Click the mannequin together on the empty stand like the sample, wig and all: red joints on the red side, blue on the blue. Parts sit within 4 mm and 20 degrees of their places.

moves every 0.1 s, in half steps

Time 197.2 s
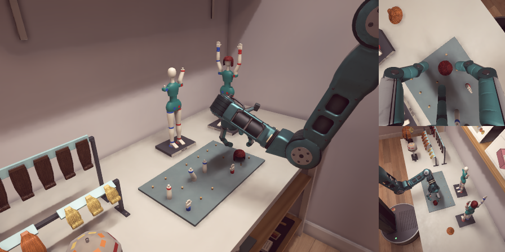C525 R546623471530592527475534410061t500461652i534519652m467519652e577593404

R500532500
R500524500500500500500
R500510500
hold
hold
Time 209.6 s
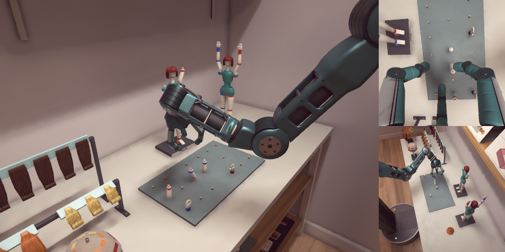C525 R497610445519594530524525406055t500464653i530518652m469518652e550582400

R526562464
R520554474
R514548482
R508538492
R502530498
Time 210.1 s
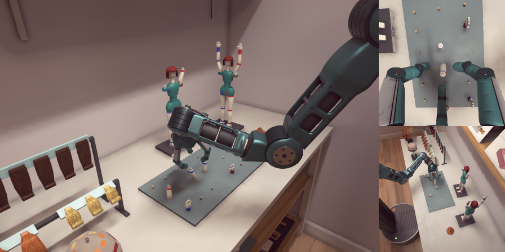C525 R501622440519594529524524406055t500464653i530518652m469518652e558587397

R500518500
hold
hold
hold
R498508502
R498520502
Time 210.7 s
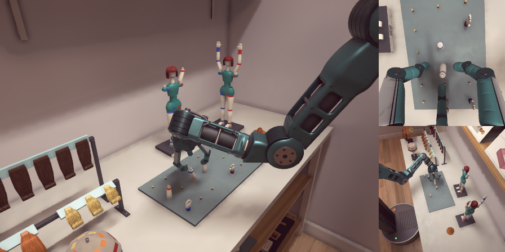C525 R500624440519594529524524406055t500464653i530518652m469518652e558587397

R498534502
R500544500
R500550500
R500550500
R500538500500500502500
